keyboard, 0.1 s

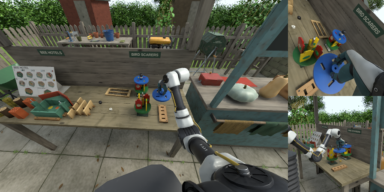R 133 465 541, -1 100 1, -47 -1 88, 21, tips 15 27 124, 23 63 126, 6 64 125, -10 43 56, -22 42 51. Base. Camera 689, 0 68 73, 100 0 0

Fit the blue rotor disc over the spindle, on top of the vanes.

> a19 r13 x14
